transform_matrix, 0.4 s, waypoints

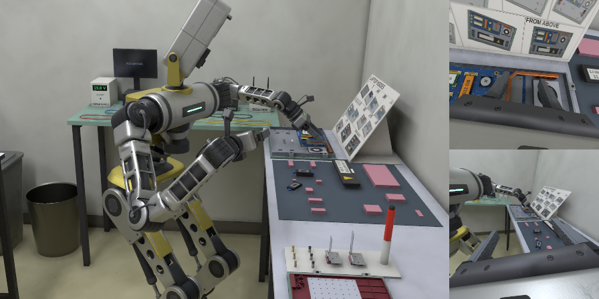R 367 -81 1008, -22 97 -8, 90 23 36, 110. L 324 538 853, 69 32 -65, 41 -91 -1, 60. Base. Camera 1055 -1197 1415, -54 78 -32, 82 57 2
right matrix: -0.370 0.903 -0.219 0.367 -0.004 0.234 0.972 -0.081 0.929 0.361 -0.083 1.008; gripper: 0.110
left matrix: 0.595 0.411 0.691 0.324 0.262 -0.912 0.316 0.538 0.760 -0.007 -0.650 0.853; gripper: 0.060
base: 0.000 0.000 0.000

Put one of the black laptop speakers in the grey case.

left matrix: 0.651 -0.020 0.759 0.347 -0.020 -1.000 -0.009 0.445 0.759 -0.009 -0.651 0.855
